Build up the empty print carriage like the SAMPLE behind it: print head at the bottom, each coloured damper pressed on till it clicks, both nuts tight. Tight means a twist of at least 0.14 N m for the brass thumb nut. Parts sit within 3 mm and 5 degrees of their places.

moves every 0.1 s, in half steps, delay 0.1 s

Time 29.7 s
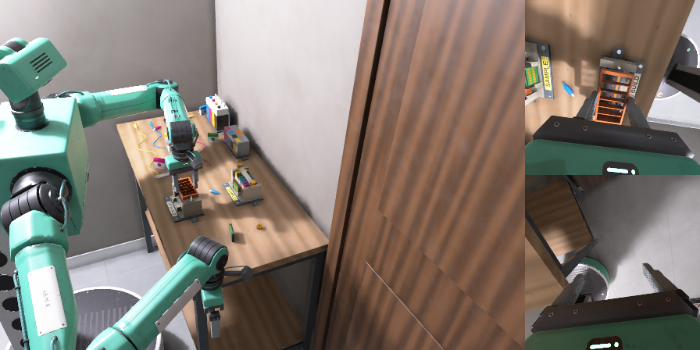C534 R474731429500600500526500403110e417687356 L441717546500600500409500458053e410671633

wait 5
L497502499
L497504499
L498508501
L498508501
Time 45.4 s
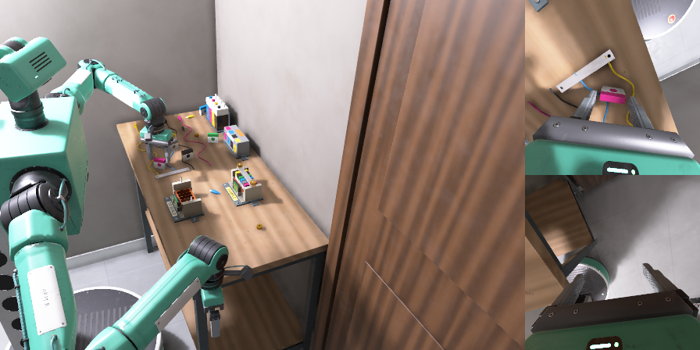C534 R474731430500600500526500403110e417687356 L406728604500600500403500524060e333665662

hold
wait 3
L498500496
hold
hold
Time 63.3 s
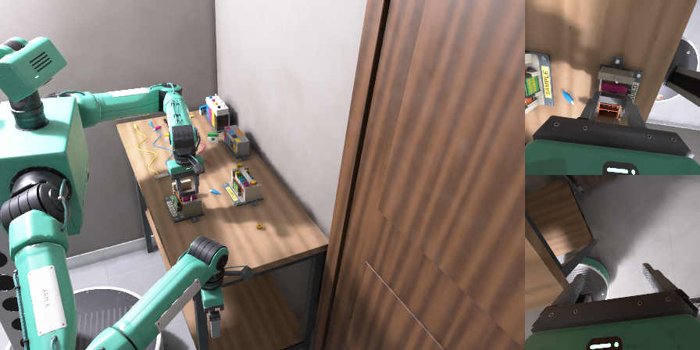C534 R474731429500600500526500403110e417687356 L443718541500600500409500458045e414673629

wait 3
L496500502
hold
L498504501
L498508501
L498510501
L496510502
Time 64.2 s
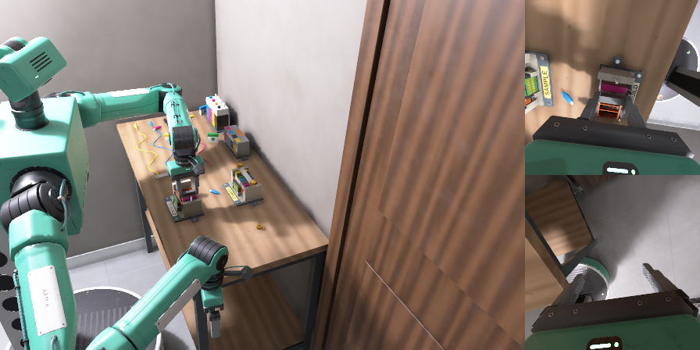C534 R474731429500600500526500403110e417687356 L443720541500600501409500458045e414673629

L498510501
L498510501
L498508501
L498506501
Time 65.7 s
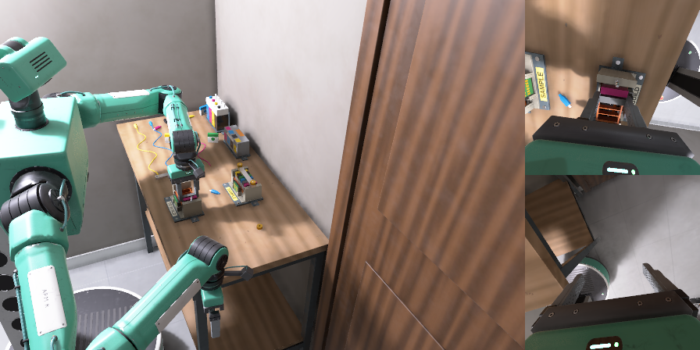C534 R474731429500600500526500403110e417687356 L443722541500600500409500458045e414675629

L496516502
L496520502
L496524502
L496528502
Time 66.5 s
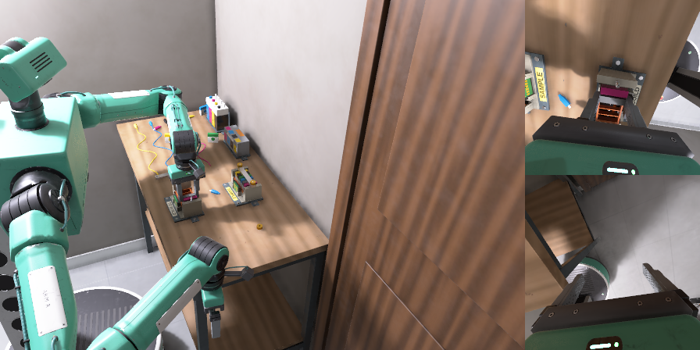C534 R474731429500600500526500403110e417687356 L443723541500600500410500457045e414675629

hold
hold
L496500502500500500513
hold
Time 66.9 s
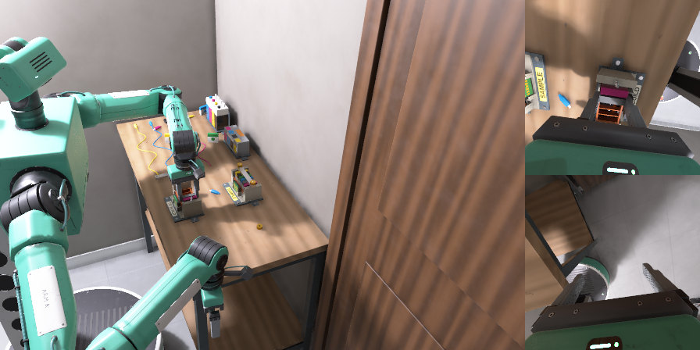C534 R474731429500600500526500403110e417687356 L443723541500600500409500458058e414675629

hold
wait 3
L498472501500500500503
L498446505500496500500
L498430526499482498500
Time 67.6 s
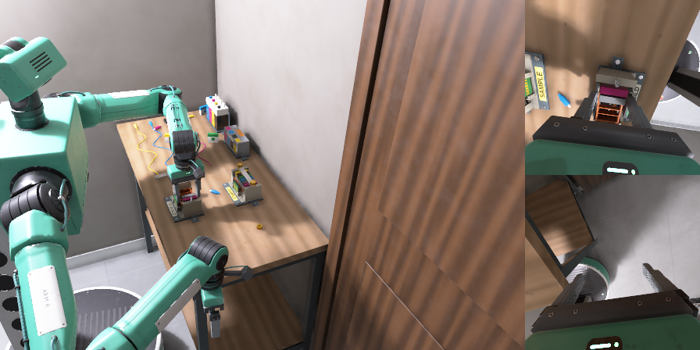C534 R474731429500600500526500403110e417687356 L443719541500600500410500457061e414673629

L496434552500466500500
L494452578498448501500
L494472596498434501500
L495484609500424500500
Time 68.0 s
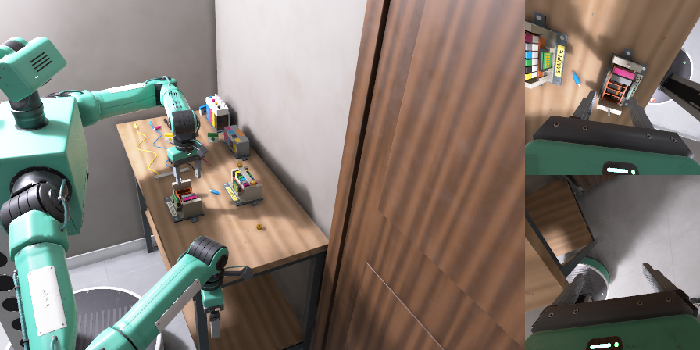C534 R474731429500600500526500403110e417687356 L442708553500600500425500434061e404668640

L494486616500420500500e409484564
L493488624500414500500
L492488626500412500500
L492490626500412500500
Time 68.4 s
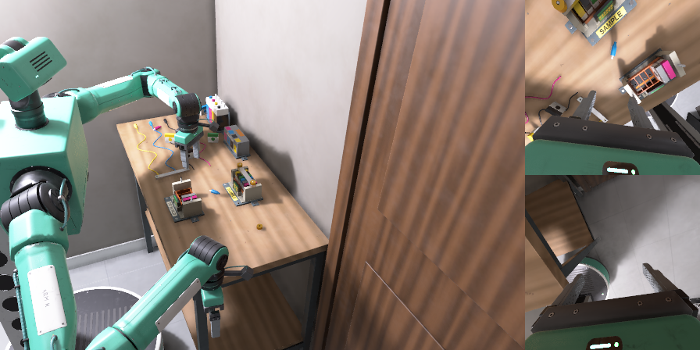C534 R474731429500600500526500403110e417687356 L442705577500600500475500403061e384665652

L492490626502412499500
L492490626502412499500
L494488625500412500500
L493488628500412500500e430486517
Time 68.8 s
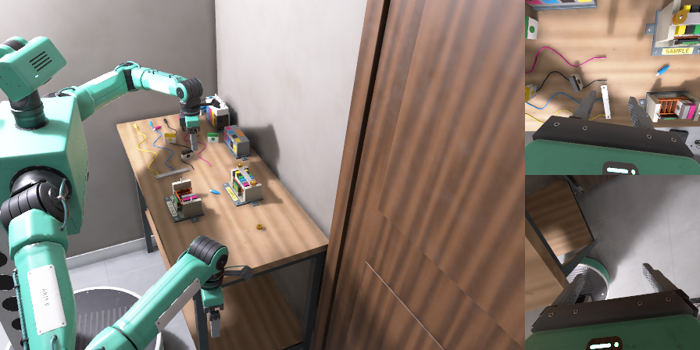C534 R474731429500600500526500403110e417687356 L441704603500600500538500407061e365664659

L494490625500414500500e437484513
L494488625502412499500
L493488624502412499500
L491488625500412500500
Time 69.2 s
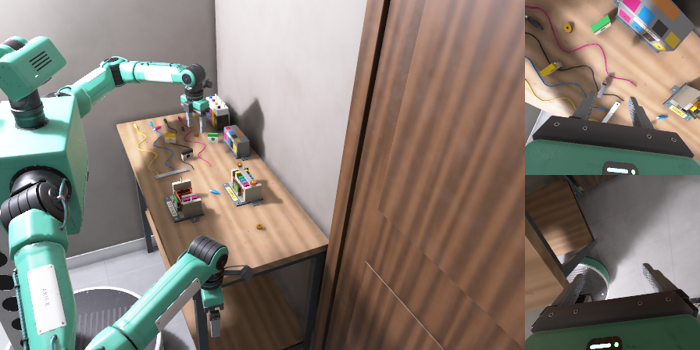C534 R474731429500600500526500403110e417687356 L441701629500600500585500448061e353661662

L491488625500412500500
L492488626502412499500
L494488625502414499500
L494488625502418499500
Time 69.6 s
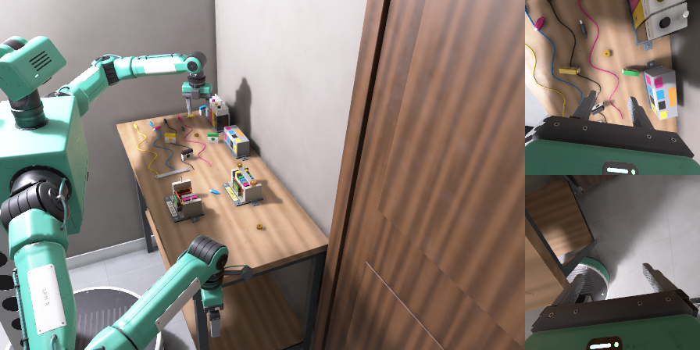C534 R474731430500600500526500403110e417687356 L440699655500600499600500509061e347661662

L493490624502424499500e507492501
L493490624503434501500e518490500
L494490625503444501500
L496494624502462499500
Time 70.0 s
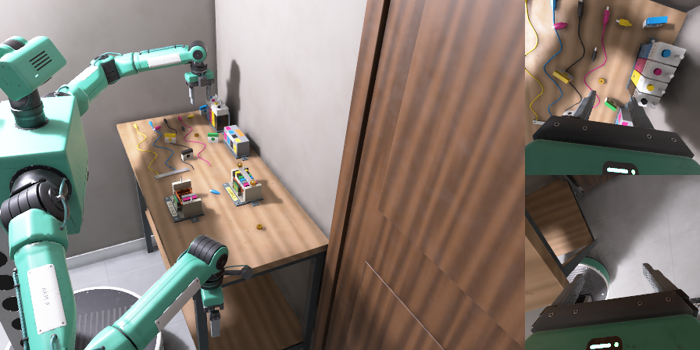C534 R474731430500600500526500403110e417687356 L439697682499600499582501558061e350660662

L496498624502478499500
L495504618
L496514608
L498538585
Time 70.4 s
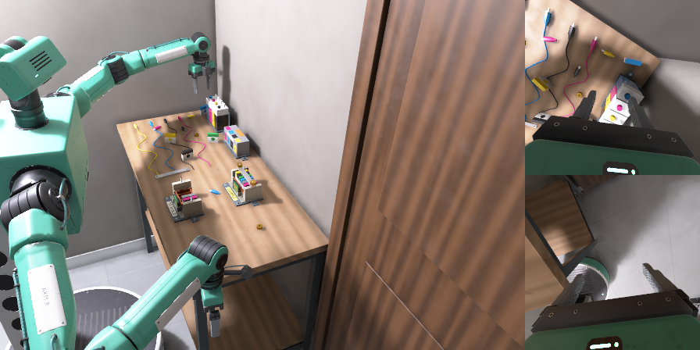C534 R474731430500600500526500403110e417686356 L438698707500600499572501569061e360660661

L500560559
L498576530e525518496
L498576510503502501500
L500566500
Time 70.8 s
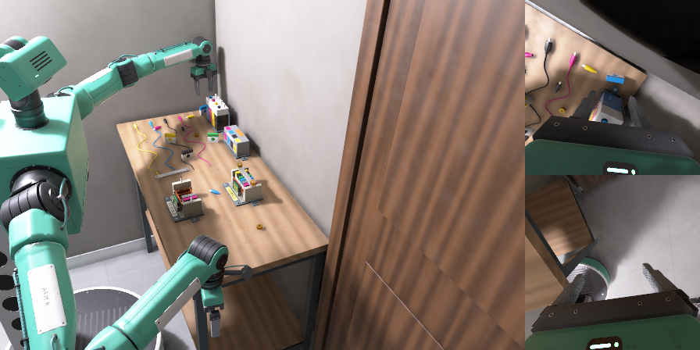C534 R474731430500600500526500403110e417687356 L438711718500600499572501569061e365663659

L501550497
L501528497
hold
hold
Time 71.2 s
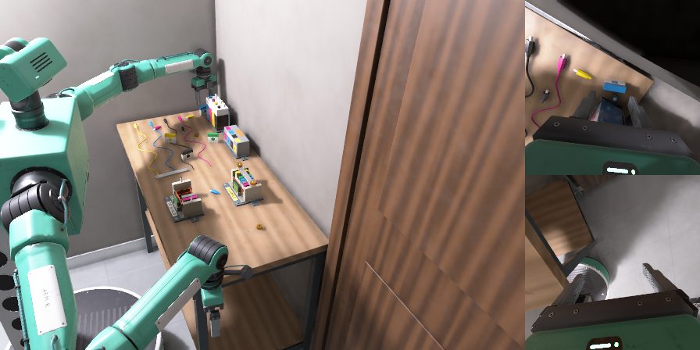C534 R474731430500600500526500403110e417687356 L438721718500600500572500569061e365666659

hold
hold
hold
L500496496
L499496494
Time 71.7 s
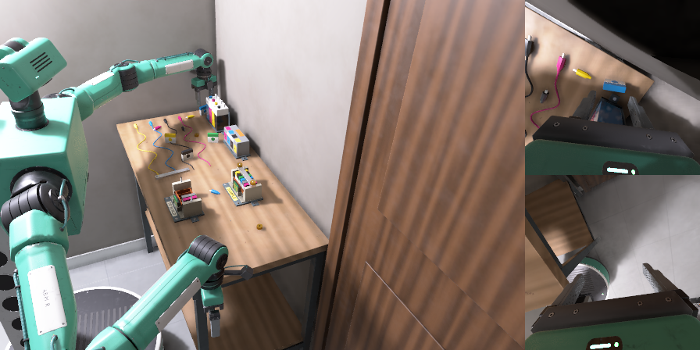C534 R474731430500600500526500403110e417687356 L438720718500600500573500569061e365666659

hold
hold
hold
L494512506
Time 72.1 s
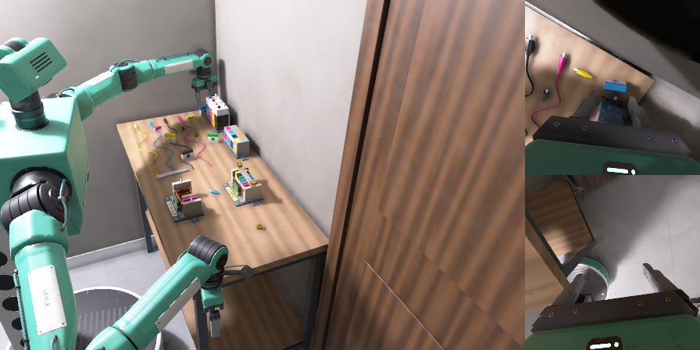C534 R474731430500600500526500403110e417687356 L438720718500600500573500569061e365666659

L490528512
L491536509500502500500
L496534502
L497520499
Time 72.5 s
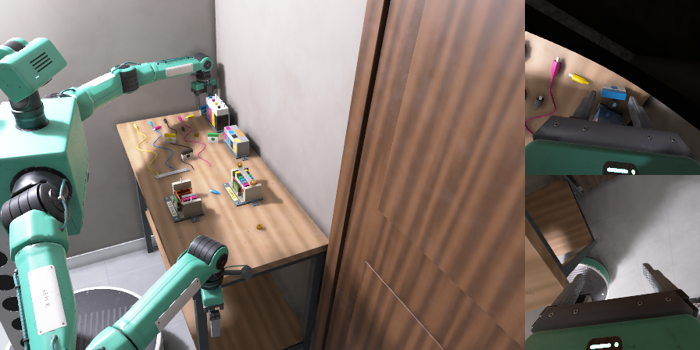C534 R474731430500600500526500403110e417687356 L437727720500600500573500568061e366668659

hold
hold
hold
L499496498499500498460
L499498498499500498460
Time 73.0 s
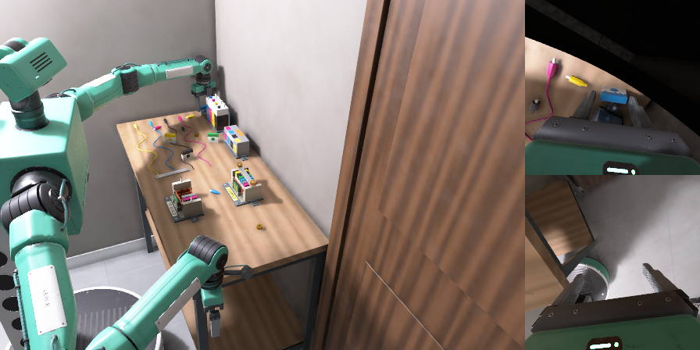C534 R474731430500600500526500403110e417687356 L437728720500600500573500568060e366669659

L499498498500500500460
L498498496502500499490
L499498498502500499490
L497498499500500500490
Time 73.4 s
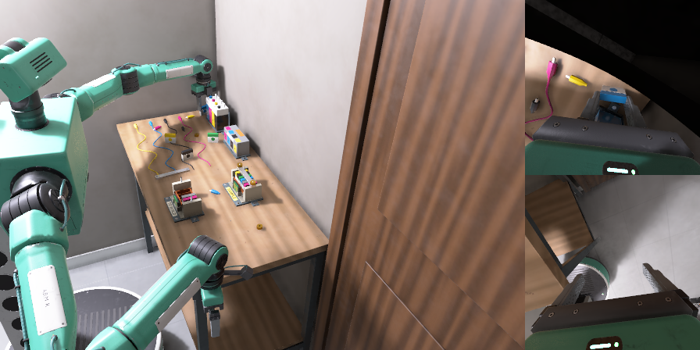C534 R474731430500600500526500403110e417687356 L437728719501600500573499568045e365669659

hold
hold
hold
hold
L501472493
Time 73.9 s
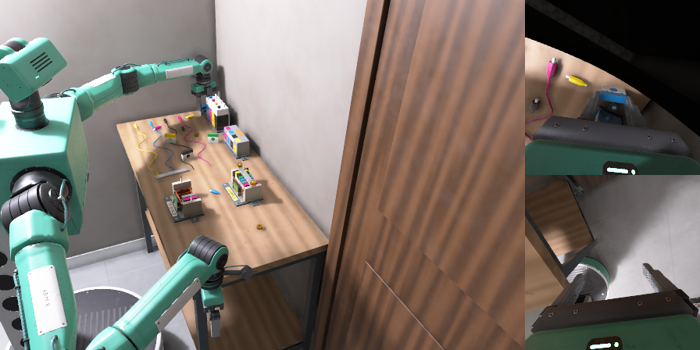C534 R474731430500600500526500403110e417687356 L437728720500600500573500568045e366669659

L505442488
L504406486
L502384487e506454503
L502374490
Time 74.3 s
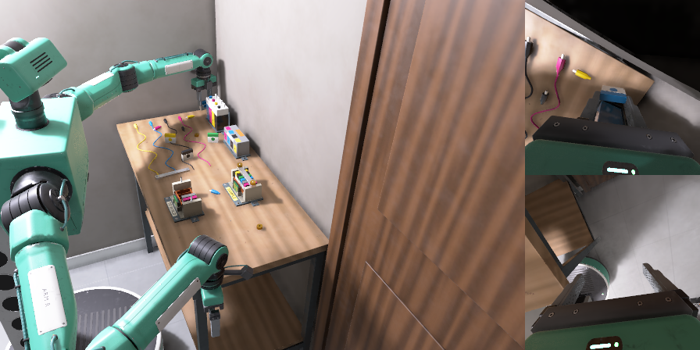C534 R474731430500600500526500403110e417687356 L438715718500600500573500568045e365663659

L501380488
L500404462
L502430431
L501462404
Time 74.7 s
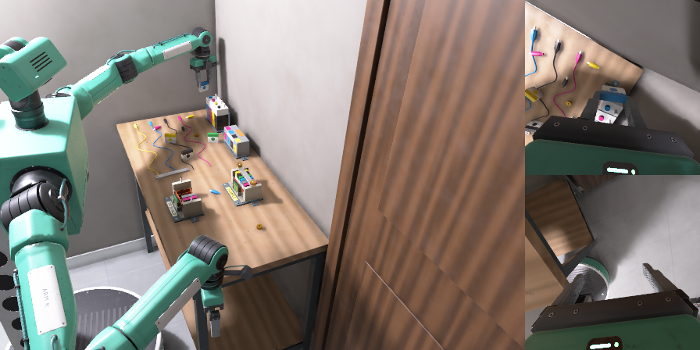C534 R474731430500600500526500403110e417687356 L439693712500600500573500568045e361657660

L502484388500506500500e447504508
L502500375498520501500
L502504372497536499500
L503508369497552499500
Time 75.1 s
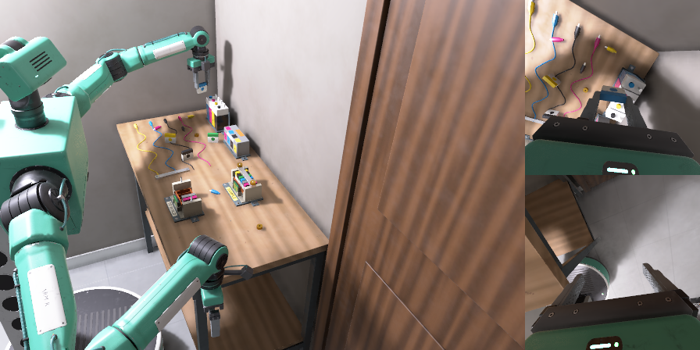C534 R474731430500600500526500403110e417687356 L439690689500600501579499561045e351658662

L503508369498566501500
L504508367496578502500
L502510368496584502500e499500503
L501512370498588501500
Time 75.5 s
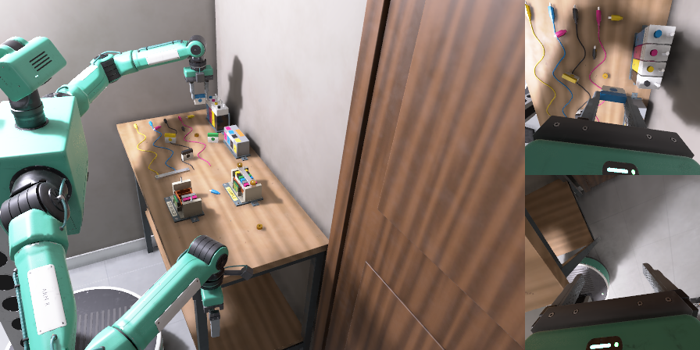C534 R474731430500600500526500403110e417687356 L439691663500600501599500517045e348659662

L503510369498590501500
L502512368498592501500
L503512369498592501500
L502510368498592501500
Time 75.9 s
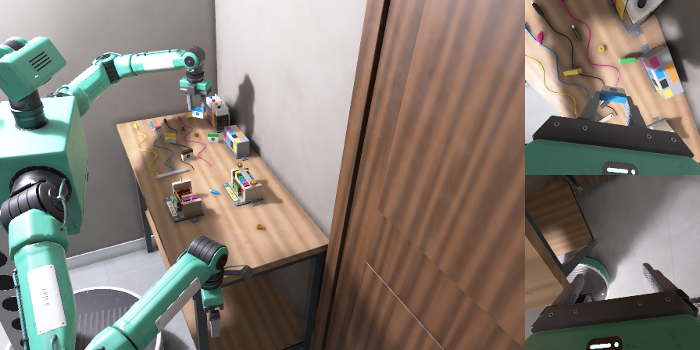C534 R474731430500600500526500403110e417687356 L439693637500600501589500455045e353660662

L502510368498592501500e559500491
L503512369498590501500
L503510369498590501500
L502508372498590501500
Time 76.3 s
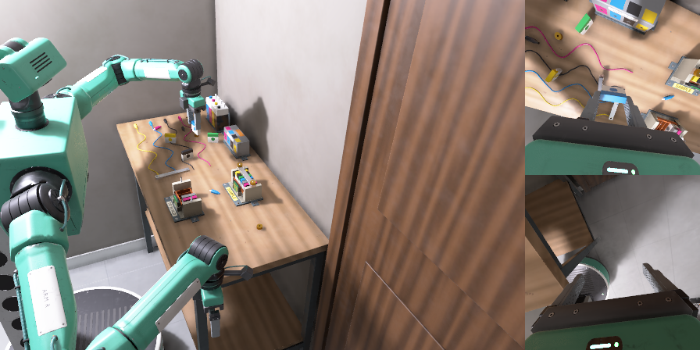C534 R474731429500600500526500403110e417687356 L440696610500600501543501410045e366661659

L501510370498590501500
L501510373498588501500
L501510373500590500500
L502508375500590500500e599506452
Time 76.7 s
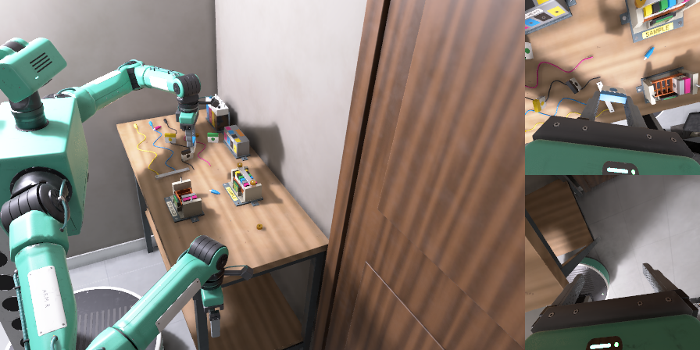C534 R474731429500600500526500403110e417687356 L440698583500600500479500402045e385663652

L502510375500586500500e602506441
L501510382497582499500e595508436
L500516394497574499500e583512435
L501524411500564500500
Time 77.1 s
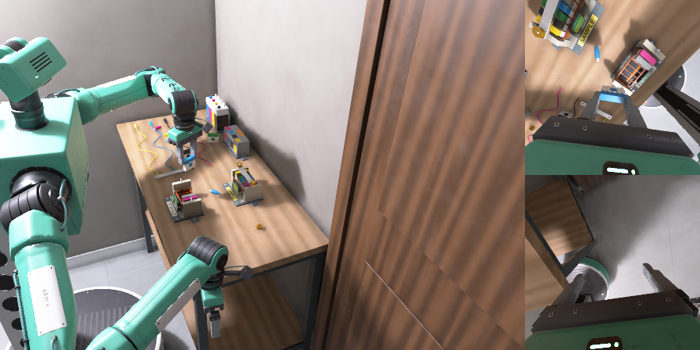C534 R474731429500600500526500403110e417687356 L441700558500600500427500432045e404664640

L499540426500554500500
L499554455499532498500
L498562483
L496558500
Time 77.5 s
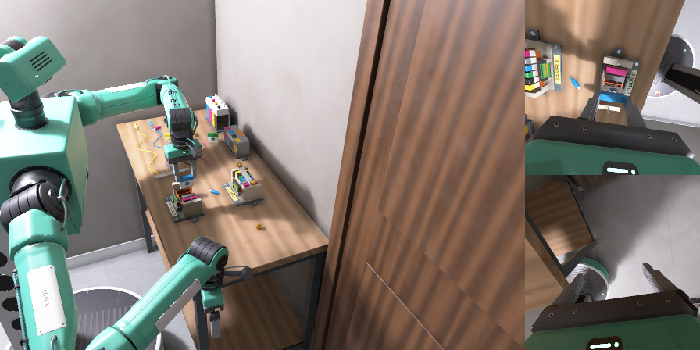C534 R474731429500600500526500403110e417686356 L441710545500600501409500458045e411670632

L497548504498500501500
L499526503
L498508501500500500500
hold
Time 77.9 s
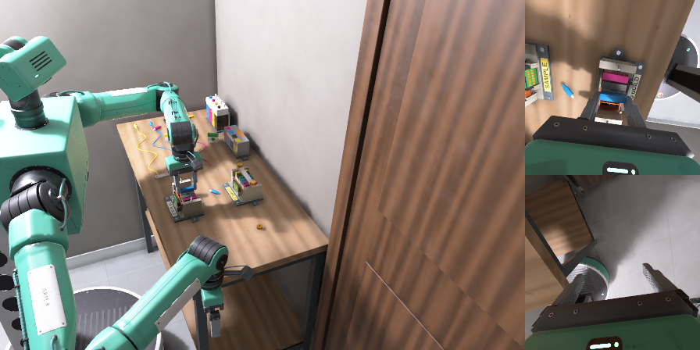C534 R474731429500600500526500403110e417686356 L441718545500600500409500458045e410674633

hold
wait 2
L497500504
hold
hold
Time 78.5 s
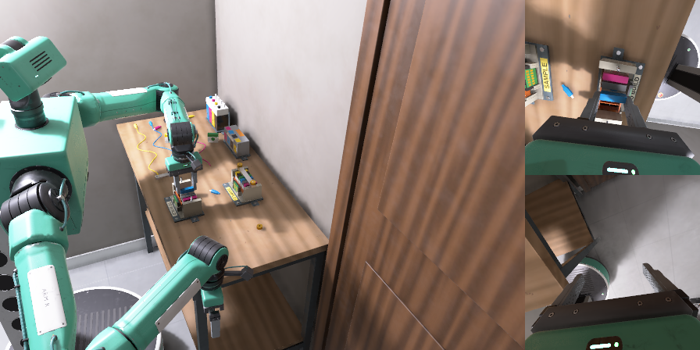C534 R474731429500600500526500403110e417686356 L441718545500600500409500458045e410674633

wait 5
L499500503
L499504503
L498508501
L498510501
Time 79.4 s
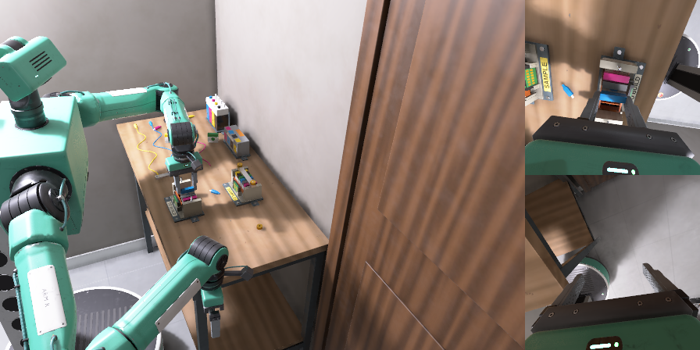C534 R474731429500600500526500403110e417686356 L441719546500600500409500458045e410675633

L498510501
L496510502
L496512502
L498510501
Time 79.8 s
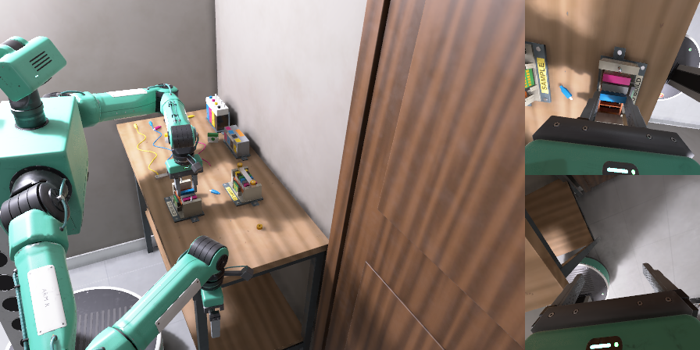C534 R474731429500600500526500403110e417686356 L441721546500600500409500458045e409676633

L498504501
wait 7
L498502501
L498506501
L498512501
L498516501
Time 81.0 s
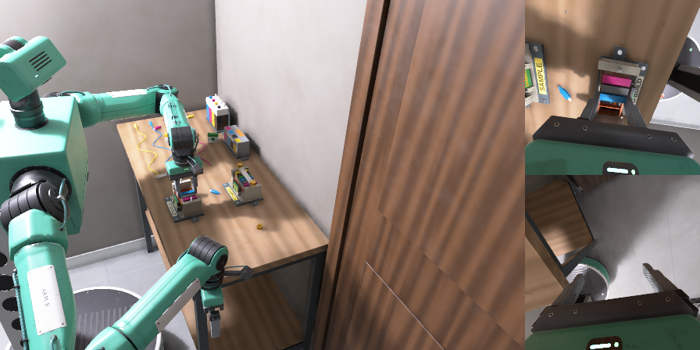C534 R474731429500600500526500403110e417686356 L441722546500600500409500458045e409677633

L498520501
L498524501
L499500503
L498500501
